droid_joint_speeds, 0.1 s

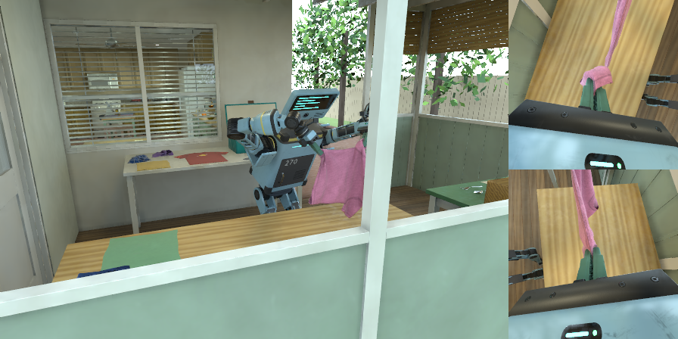R joints 163 52 -118 95 -45 62 132, 547 -219 1193, 31 56 -77, 95 -20 23, 3. L joints 135 18 -77 64 112 -84 -47, 601 25 1211, 15 -52 -84, -97 9 -23, 3. Torso joints 412. Base. Camera 1728 -1318 1547, -82 50 -26, 53 85 -2

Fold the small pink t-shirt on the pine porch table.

[0.00, 0.01, 0.12, 0.03, -0.20, 0.11, 0.15, 1.00, -0.05, 0.01, 0.05, 0.00, 0.03, -0.03, -0.29, 1.00, 0.004, 0.000, 0.000, 0.00]
